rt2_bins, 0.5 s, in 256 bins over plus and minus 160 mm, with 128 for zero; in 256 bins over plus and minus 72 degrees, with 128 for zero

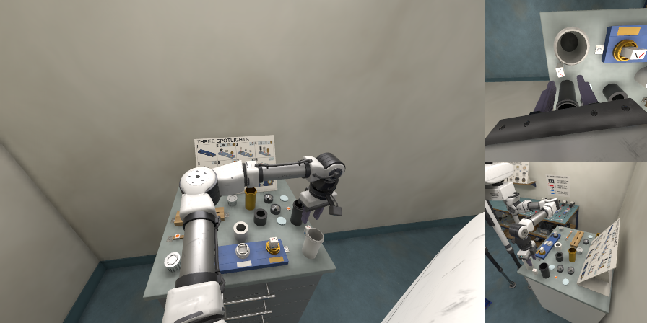R 476 -454 1011, 3 -1 -100, 18 98 0, 41. Base. Camera 248 -44 1486, 75 -42 -51, -49 -87 0

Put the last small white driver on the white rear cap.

0 127 116 98 129 130 129 160 128 128 128
